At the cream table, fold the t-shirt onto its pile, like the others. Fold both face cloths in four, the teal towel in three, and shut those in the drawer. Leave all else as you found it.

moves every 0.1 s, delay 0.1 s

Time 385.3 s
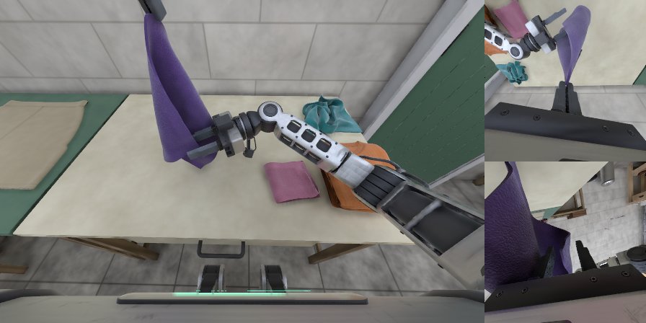C552 R466574317407518467534500406041e572574290 L467515334513593534406500535002e403500288 E500552

R500500500500500500480
hold
hold
hold
R500500500500500500480
hold
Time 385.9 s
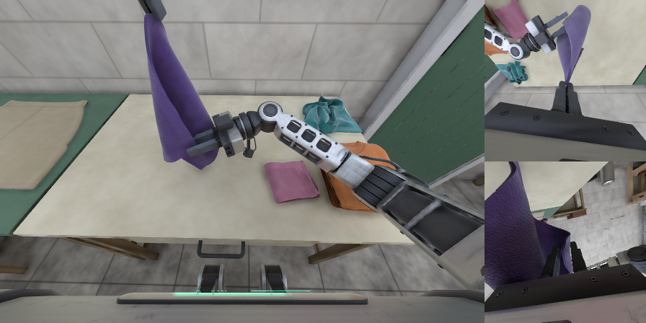C552 R466574317407518467534500406006e572574290 L467515334513593534406500535002e403500288 E500552

hold
hold
hold
hold
hold
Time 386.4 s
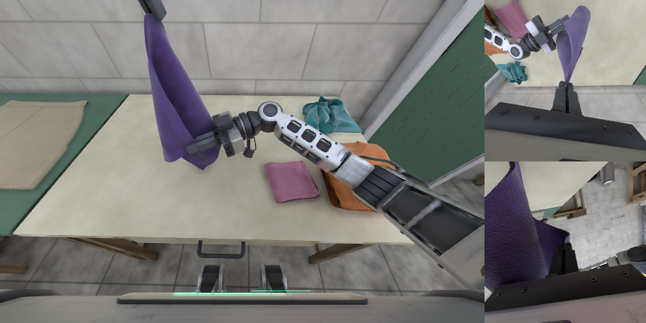C552 R466574317407518467534500406003e572574290 L467515334513593534406500535002e403500288 E500552

hold
hold
hold
hold
hold
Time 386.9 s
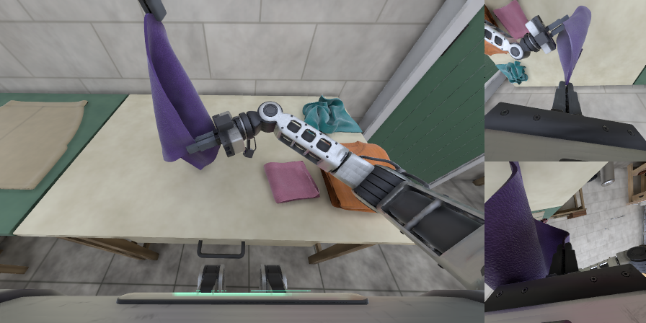C552 R466574317407518467534500406003e572574290 L467515334513593534406500535002e403500288 E500552

hold
R500497499499503498500 L500500501499499500500
R501494497497506496500 L501500503
R503492495495508493500 L503499504498499501500
R504490494493510491500 L503499505498498501500
R503488493493511491500 L503500506498497501500
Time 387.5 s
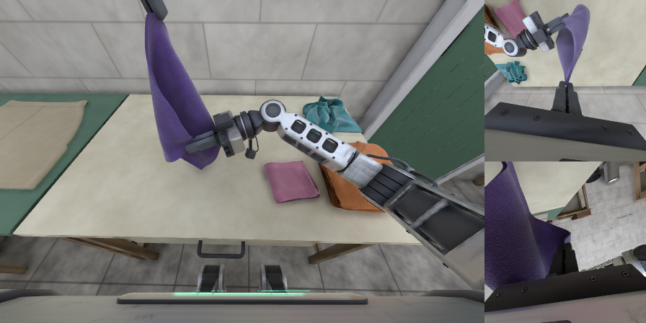C552 R467571315406524475524493403003e578571290 L467515335512594532406500533002e406500289 E500552

R503489493493512491500 L503500506497497500500
R503489493493512491500 L504500507497498500500e508493501
R504489492493511490500e515472510 L504500507497498501500e507491500
R503490491492511490500e511470510 L503500507498498501500e508492500
R503490491492512490500 L503500507498497500500e508493501
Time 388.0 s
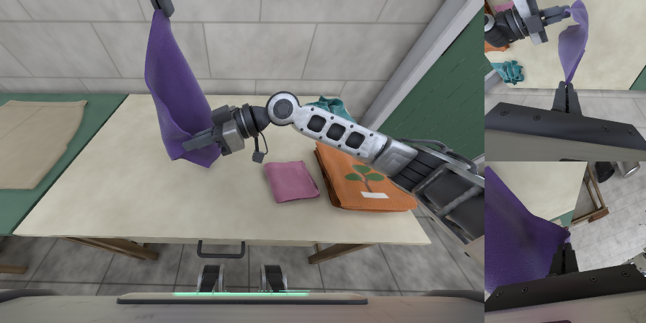C552 R469565311408538491501479402003e587558295 L469515338509596528404501528002e410496290 E500552

R503490491492512491500 L503500508498497500500
R503490491492512491500 L503500508497498501500
R503491491492512490500 L503501508497498501500
R503490492493512490500 L503502507498497500500
R503489492493512491500 L503503507498497500500
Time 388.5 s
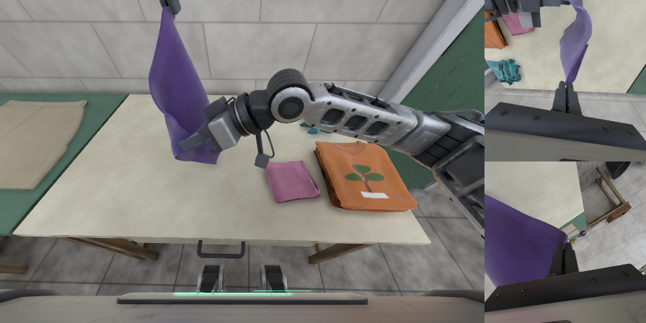C552 R470560306416554504475468409003e586546299 L471515343507597523403502524002e415495292 E500552

R503489492492512491500 L504504508497498501500
R503490492492512490500 L504505508497498501500
R504490492493512490500 L503506507498497501500
R503489492493512490500 L502506506498497500500
R503489492493512491500 L503507506497497500500
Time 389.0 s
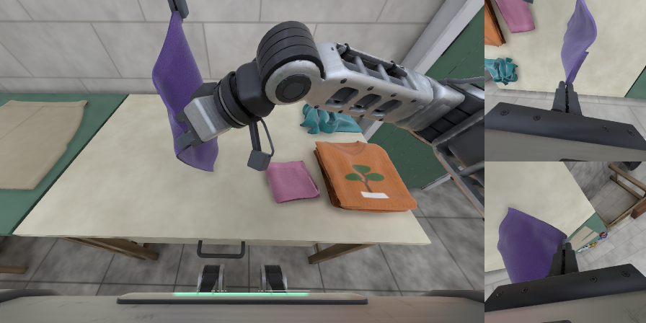C552 R472554302429569514450464421003e579535304 L473518347505598519402501519002e420495295 E500552

R503490493493512491500 L504508506497497501500
R503490493493511490500 L504508505497498501500
R503490494493511490500 L503508505498498500500
R503490495493512491500 L502509505498497500500
R503491495493512491500 L503510504497497501500
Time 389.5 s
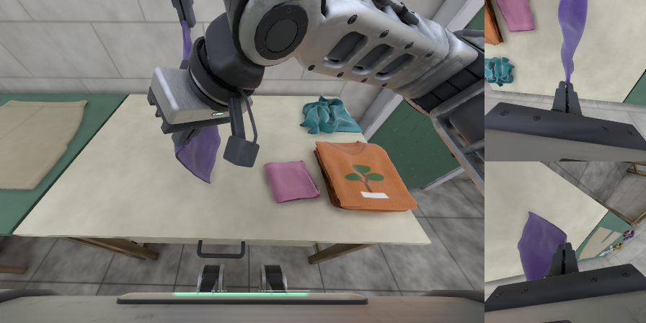C552 R474548298446582517428466439003e569523307 L474522350504599514401502514002e424497297 E500552

R504491495493512490500 L504510503497497501500
R503491496493512490500 L503510503498497500500
R503492497493511491500 L503511503498497500500
R503492497493511491500 L503511502497498501500
R504492497493512491500 L504511502497498501500
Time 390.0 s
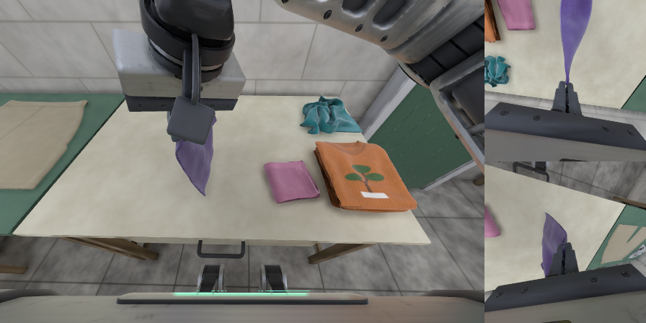C552 R476544296465592516412474461003e560513306 L476528351502600509400501509002e428500299 E500552

R503493497493512490500 L503511502497497500500
R503494496493512490500 L503511503498497500500
R503494496493512490500 L503511503498497501500
R503494496493511491500e487486496 L504510502497497501500e507501502
R503495497493511491500e490482494 L503510502497498500500
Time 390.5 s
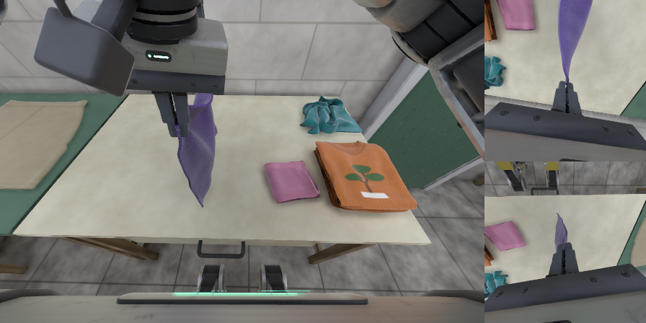C552 R477540294486599509402487484003e552506304 L478534352500600504400500504002e431502301 E500552

R503495497494511491500e491480492 L503510503498498500500
R503496497495509492500e493483493 L503509502498498500500
R502497498496507495500e495488495 L502506502498498501500
R501499499498504497500
hold
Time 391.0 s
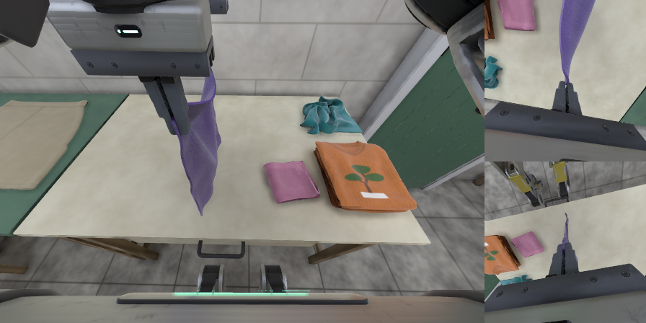C552 R479538293499600500400499501003e549499301 L479538354500600500400500501002e433504302 E500552

hold
hold
hold
hold
hold
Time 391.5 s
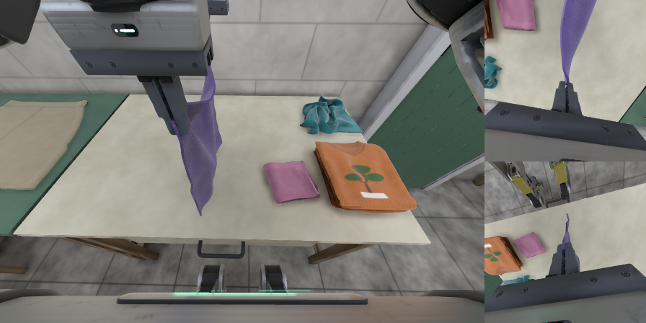C552 R479538293500600500400500501003e549499301 L479538354500600500400500501002e433504302 E500552

hold
hold
hold
hold
hold
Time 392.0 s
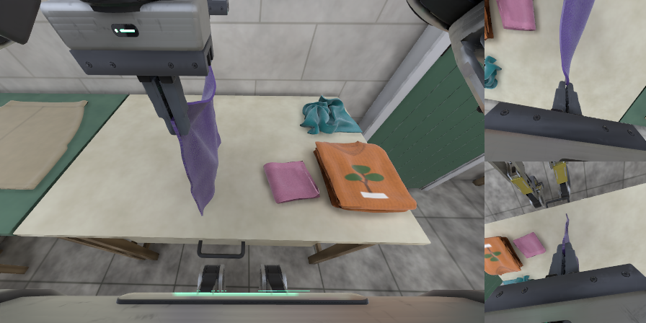C552 R479538293500600500400500501003e549499301 L479538354500600500400500501002e433504302 E500552

hold
hold
hold
hold
hold
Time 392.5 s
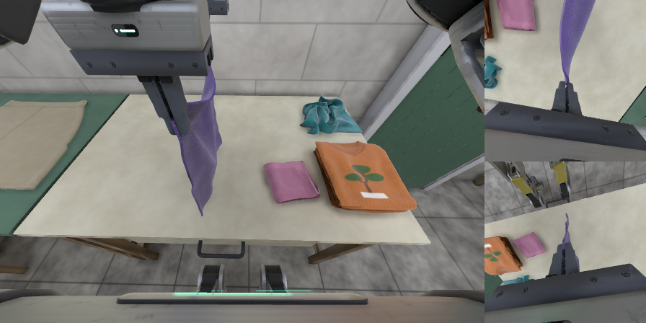C552 R479538293500600500400500501003e549499301 L479538354500600500400500501002e433504302 E500552

hold
hold
hold
hold
hold
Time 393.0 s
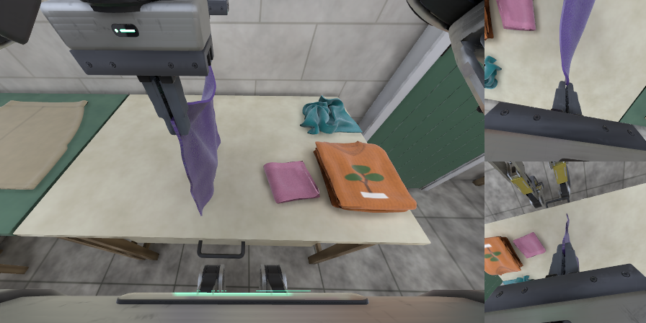C552 R479538293500600500400500501003e549499301 L479538354500600500400500501002e433504302 E500552

hold
hold
R494502498 L494502499501500500500
R487504496 L487504499502500500500
R480508495 L480508499503500499500
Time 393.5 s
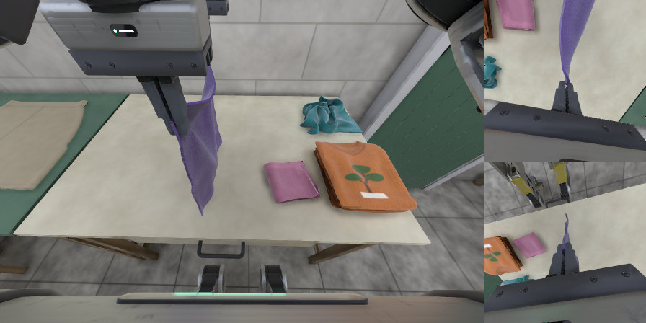C552 R477539292500600500400500501003e546499301 L478539353499600501400499501002e430504301 E500552

R476511495 L476511499504500499500
R474514497499500501500 L474514499504500500500
R475516498 L475516500
R482518499500500500500 L481518501501500500500
R491518500 L491519500
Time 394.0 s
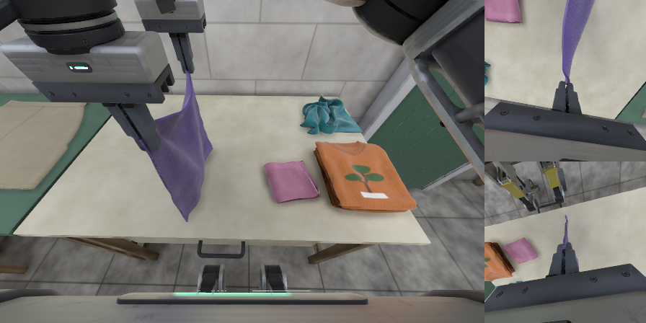C552 R465546290500600499400500501003e535502300 L465546353500600507400500501002e416509299 E500552

R507518500 L507519499
R521517500e522505508 L522517500e512503506
R528515500 L528515500
R528514499 L528513500
R526513499 L526513500
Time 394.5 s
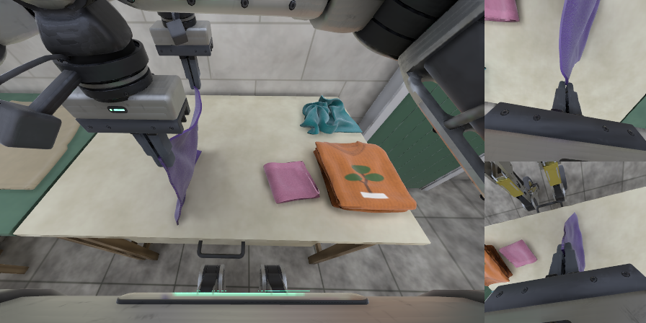C552 R472555290499600500400499501003e544506304 L472555353500600507400500501002e421512301 E500552

R526513500 L526513500
R527513500 L527513499
R527513500 L527513499
R526513500 L526513500
R526514500 L525514500
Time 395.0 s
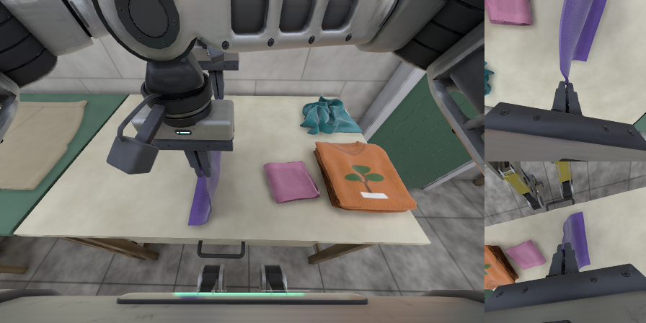C552 R486562290499600500400499501003e558510306 L487562353500600507400500501002e432516305 E500552

R526514499 L525514499e520502503
R526514499 L526514499
R528513499 L529512500
R530513500e531506495 L531513500
R530514500e530505493 L531513500
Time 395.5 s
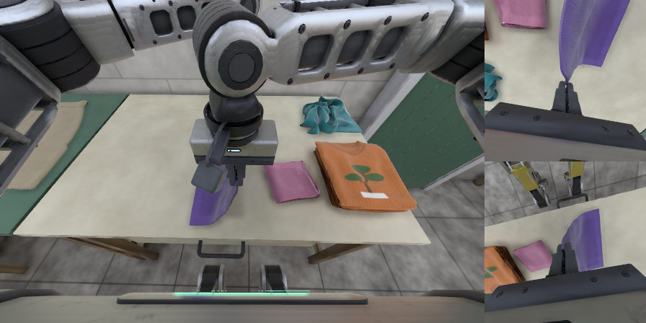C552 R501570290499600500400499501003e574515305 L502570353500600507400500501002e445518307 E500552

R527515499 L527514500
R519517499 L518517500
R509519500 L509519500
R500518500 L501519500
R497515500 L497516500
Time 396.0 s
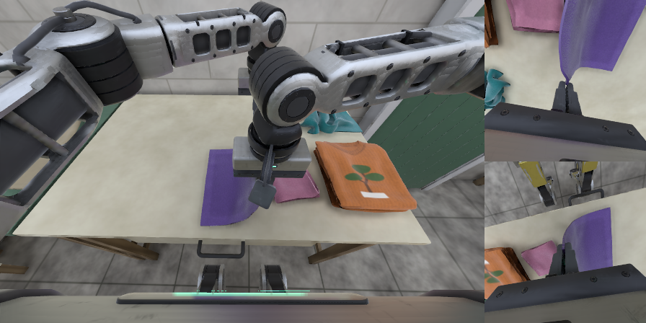C552 R511579290500600500400500501003e582520303 L512578353500600507400500501002e453523307 E500552

R497509500 L497509500
hold
R500500500
hold
L500500500
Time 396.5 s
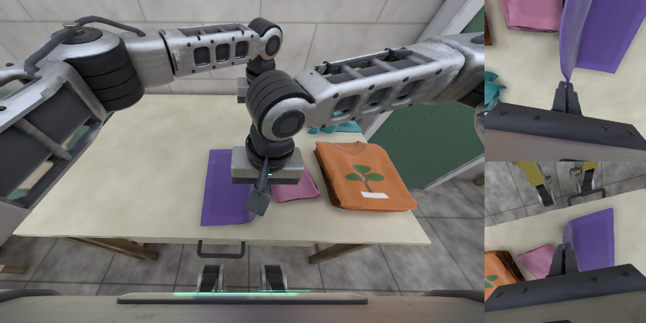C552 R510582290500600500400500501003e581521303 L511582353500600507400500501002e452525307 E500552

R499500500 L499500500
R496502500 L495501500500499500500
R492505500 L489503499
R488508499 L484506499500499500500
R486509499500499500500 L480508499
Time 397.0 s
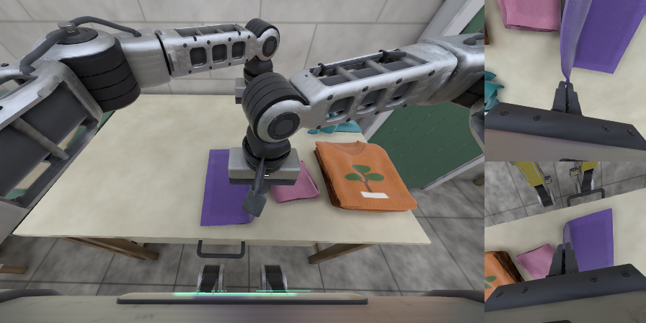C552 R508583290500600500400500501003e577522305 L508582353500600507400500500002e447525307 E500552

R485510499 L479509499500499500500e479500500
R485511499 L480510499500498500500
R485512499 L481511499
R485513499501499500500 L481512499
R485513499 L482513498
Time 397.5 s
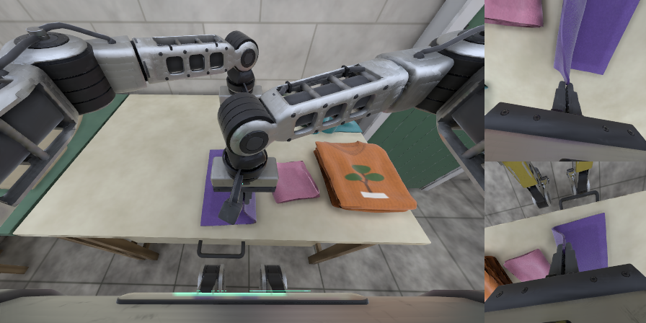C552 R500589289500600500400500499003e568526307 L497588352500600507400500499002e437527307 E500552

R486513498 L483514498
R486514498 L483515499500499501500
R486514499 L483516499
R486514499500499500500 L483516498500499500500
R486514499 L483515499
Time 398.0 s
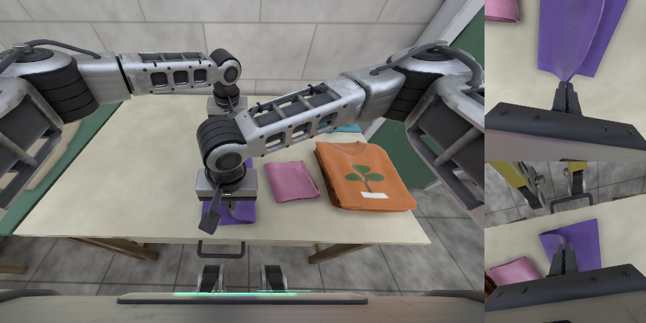C552 R492597288500600500400500498003e559531308 L488596351499600507400499498002e429531305 E500552

R486515499 L483515499500499500500
R487515499 L484515499
R487514499500499500500 L484516499500499500500
R486514499 L483516499e488504496
R486515499 L484516499e489502496
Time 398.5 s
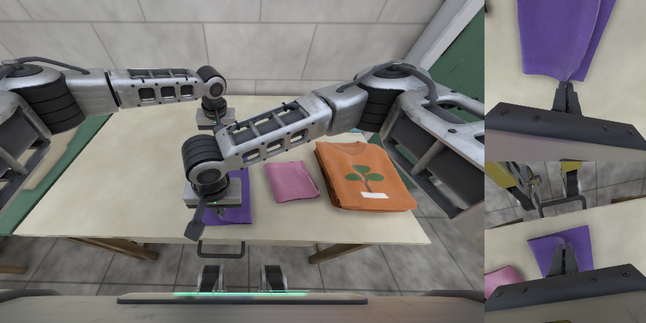C552 R484605288500600500400500497003e551536307 L479604350499600507400500496002e422534303 E500552

R488514499 L485514499500499500500e490505496
R490511499 L489512499e493506497
R493508499 L492509499
R496505500 L496504500
R499502500500499500500 L498501500
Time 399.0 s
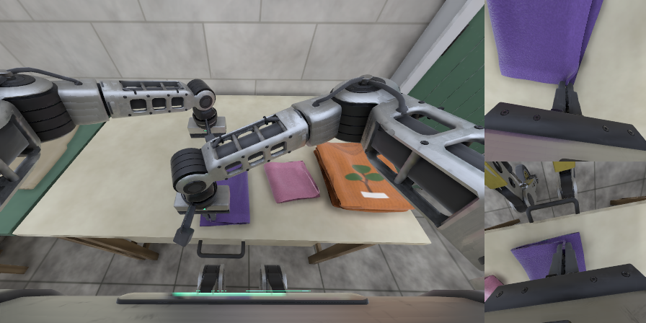C552 R479611287500600500400500496003e546539307 L473611350500600507400500496002e419536302 E500552

hold
hold
R498500498
R496500497 L499500499
R495500495e493498499 L499499498
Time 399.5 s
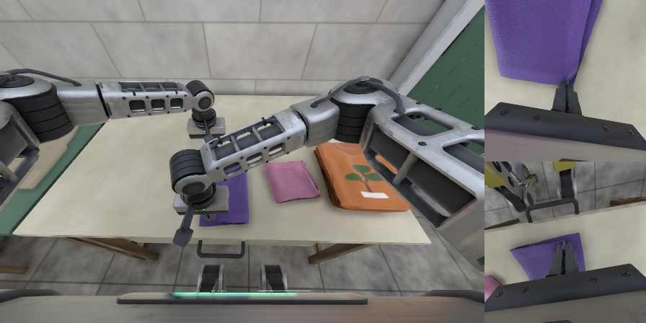C552 R478611287500600501400500495003e545539306 L472611350499600507400500496002e418536302 E500552

R496500495
hold
R499500499
hold
hold
R499500500500500500510 L498500499500500500510
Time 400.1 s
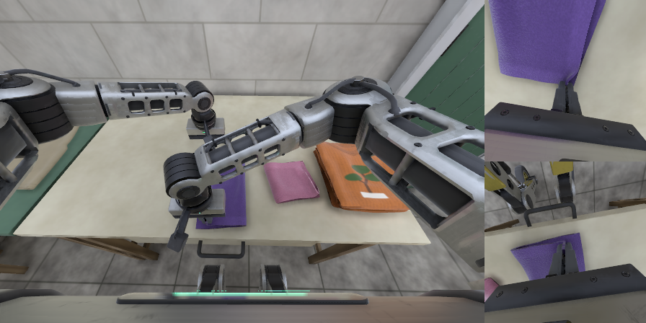C552 R477611285500600500400500496003e544539306 L472611349499600507400500496002e418536302 E500552

R497500500500500500523 L497499499500500500524
R494499500 L496499499
R493498500499500500506 L496498500500500500506
R491498500 L495497500
R489496500 L494494500
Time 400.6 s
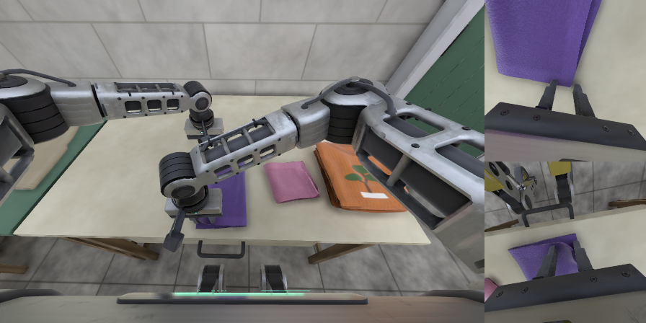C552 R474610285500600500400500496032e541539306 L470610349499600508400500496032e416536301 E500552

R488488500 L494486500
R491478501501500500504 L495477500500500500504
R498467503 L500468501
R503462505 L504465502
R504475504 L505477501
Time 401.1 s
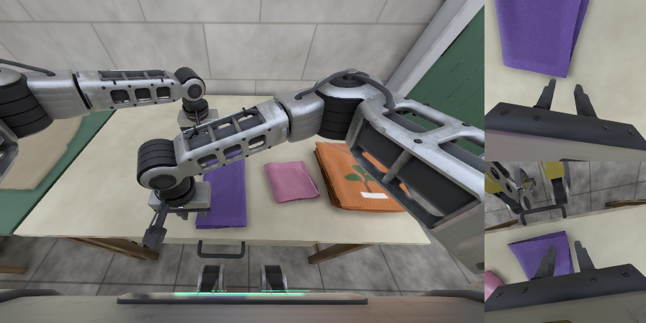C552 R471599286500600500400500495036e540533306 L469599349500600508400500495036e414530300 E500552

R502492501 L502492500
hold
R500500500
R501500501
R505499503500497500500 L499500500499503500500
R510499506500493500500 L498500500499508500500
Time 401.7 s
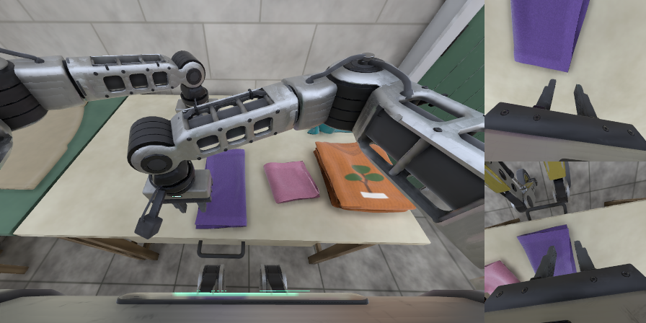C552 R472595287500600500400500495036e542532306 L469595350499600507400500496036e414529300 E500552

R516499510499488500500e517495503 L497500500499512499500
R520499513499485501500 L496501500499515499500
R521498515500483501500 L496501500498517499500e497497499
R521498516500483501500 L497500500498517500500e499498499
R520499517499484501500 L496500500499517500500
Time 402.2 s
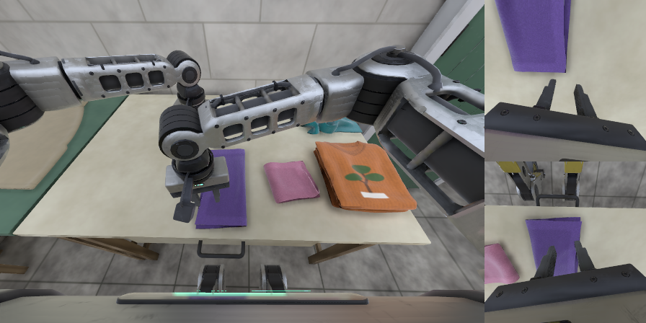C552 R481594293499600500405499470036e554530308 L467595350502600504402501522036e413529300 E500552

R519500518499484501500 L497502499498517500500
R517500518500483501500 L498501499498517499500
R516499518500483501500 L499500499499517499500
R515499519500483501500 L498501499499517499500
R514499520500483501500 L498502499498517500500
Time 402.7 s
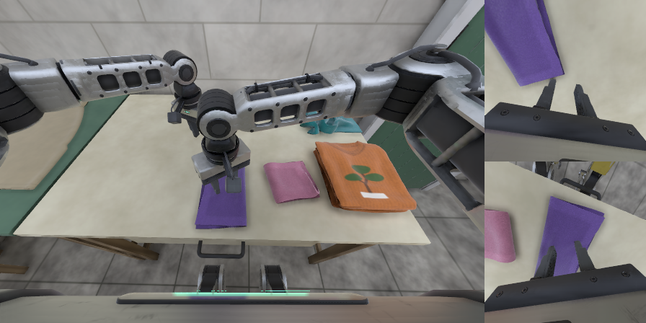C552 R491593303497600498418496442036e565530307 L466595349504600501414503552036e412531299 E500552

R512500521499483500500 L498502500498517500500
R510500521499484500503 L500501499499517499500e501497501
R508500521500484501500e506498499 L500501499499517499500
R508500522500483502500 L500501499499517499500
R507501525500483502500 L500501499499517498500
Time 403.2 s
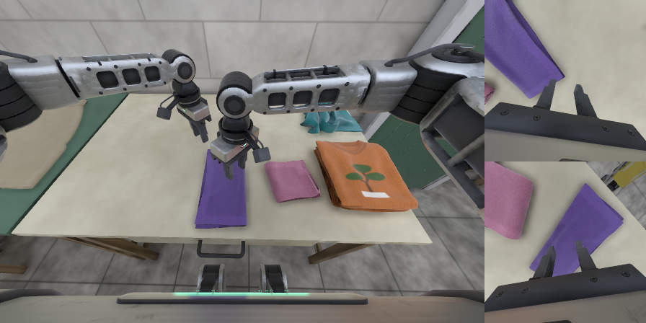C552 R496593315496600496440494420039e570529307 L466595349505600497435506576036e413529300 E500552

R506503526499483503500 L501502498499517497500
R505502528499483503500 L502501498499517497500
R505503529499483503500 L502502497499517497500
R504505530499483503500 L503503497499516497500
R504506530499483503500 L503503498499516497500
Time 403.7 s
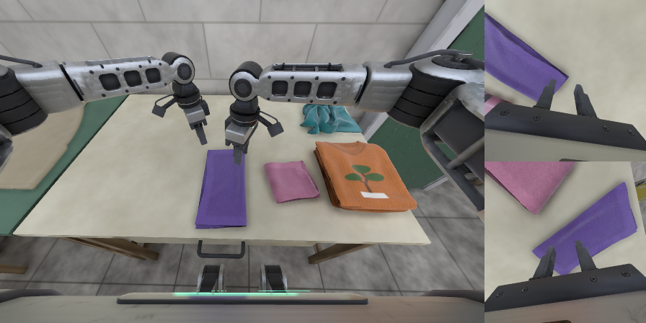C552 R499594330493599492468490406039e569533307 L466597347509599492463510592036e413532300 E500552

R503507529499482503500 L505504498499517497500
R503509527499483503500 L505505498499517497500
R501512524500485503500 L506508499499515497500
R499516521500487502500 L508512500499512498500
R495521515500492501500 L510519499500507499500
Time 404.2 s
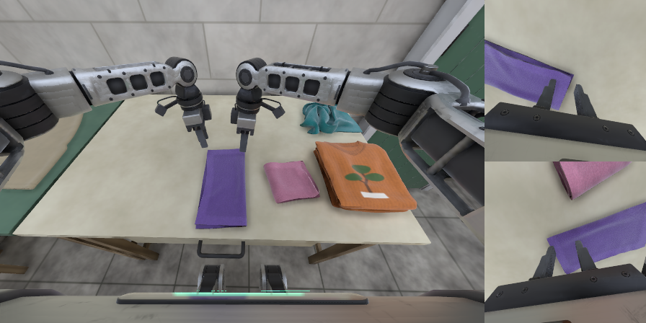C552 R501600344490599487498487401039e561538307 L469600347511599488492513599036e416535301 E500552

R493523509 L509523499
R495515505 L505516500
L502505500500500500500
R500500500
L500500500
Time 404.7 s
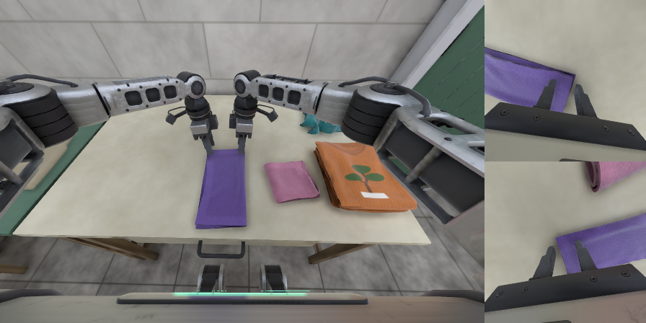C552 R498607348491599486503486401039e556541307 L472607346511599487496513599036e418539301 E500552

R500501500 L500501500
R499508500500500501500 L501508499
R498514499e498504499 L501515499
R498511499 L500512499
R499504500501499500500
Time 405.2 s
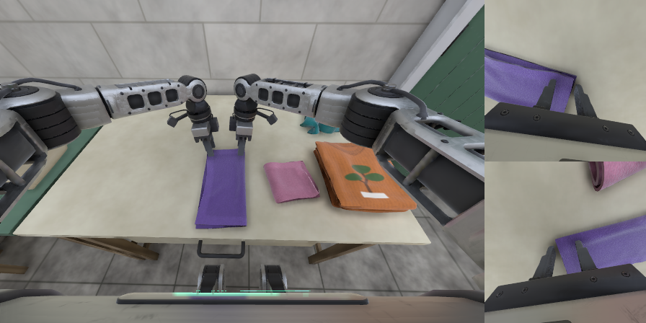C552 R498611347490599486503486401039e555542307 L473611346511598487496514599036e419541301 E500552

hold
R501500500500500500500
hold
R500502500 L500502500
R499503500 L501503500
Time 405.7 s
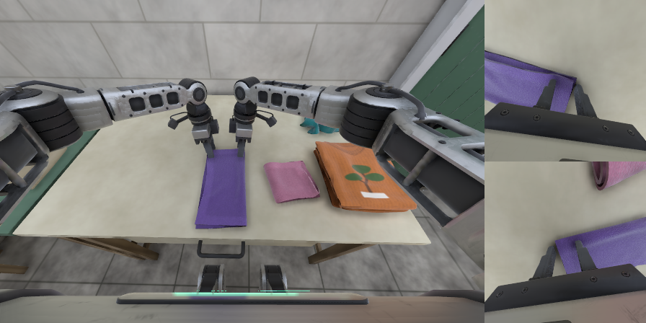C552 R498611347490599487504487401039e555543307 L473611346511599487496513599036e419541301 E500552

R499504500 L501504500
R500504500 L500504499
R500504499 L500505499
R500504499 L500505499
R499505499
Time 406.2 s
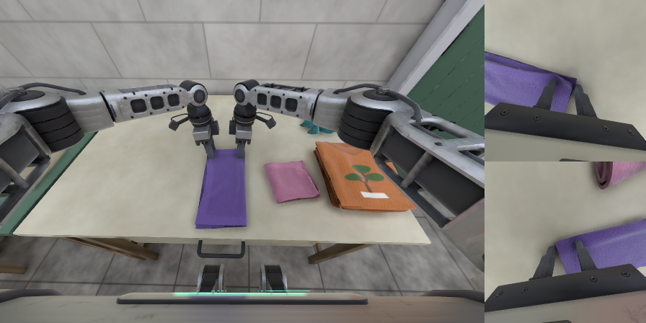C552 R498613347490599487504487401039e555544307 L473613346511599487496513599036e419542301 E500552

R499506499
hold
R499506499499500500495 L501504499500501500497
R500505499
hold
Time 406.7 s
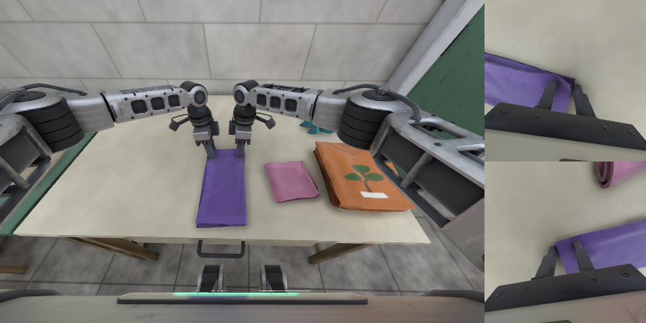C552 R498613348490599488503488401034e555544307 L473613346511599488497513599033e419542302 E500552

hold
R499504498499500500494 L500504500499499500495
hold
R500504499498500500496 L500504500499500500495
R500504499497500500500
R500504499497500500494 L500505500498500500494
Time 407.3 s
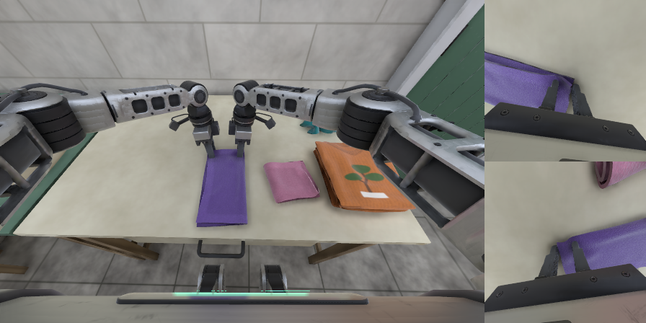C552 R497613348490599486503487401026e554544307 L473613346511598486497514599026e420542302 E500552

R500504499496500500500 L500505500497500500500
R500505500496500500495 L500504499496500500494
R500505500496500500500 L500504499496500500500
R501505500496500500491 L500505499495500500491
R501505500495500500491 L500505499494500500491
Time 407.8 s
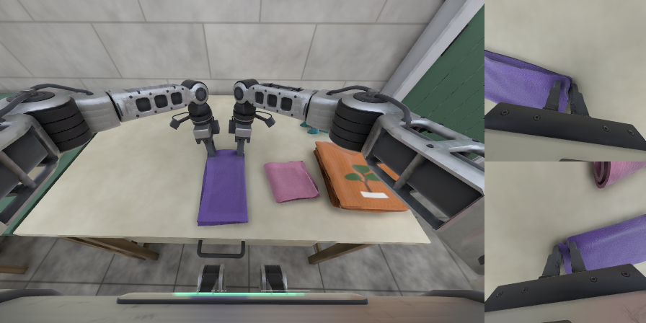C552 R497613347489597480503480402012e550545306 L473612347512598481496519598012e423543303 E500552

R501505500494500499494 L499505499493500500494
R501505500496500499494 L499504498495501501494
R501505500498500499495
R502505500500500499495
R502505500500500499495
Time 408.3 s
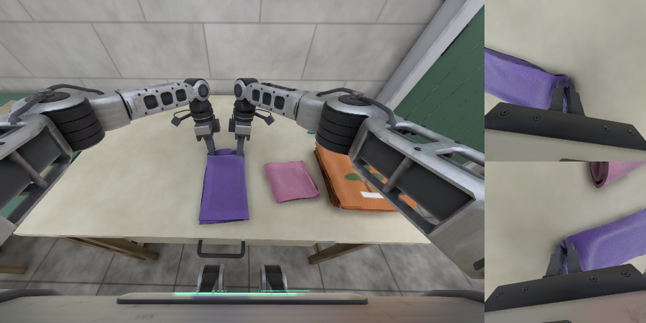C552 R497613347490596473503473404010e545545305 L473612346511596474497526596008e426543304 E500552

hold
hold
R502500500501499499500 L499501498501499500500
R502495498503499499500 L498496496
R502488496504498499500 L498490494503499501500
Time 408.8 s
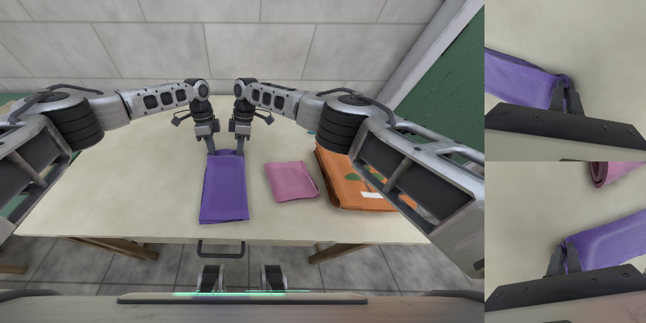C552 R497612347490596474504474403009e547544306 L473612346512596475496525597007e424543303 E500552

R502482494505498500500 L499484492504499501500
R501479491505499500500 L499481490505499500500
R501481488505500500500 L500481488505500500500
R501482486506500500500 L500482485506500500500
R501484485506500500500 L500484484506500500500
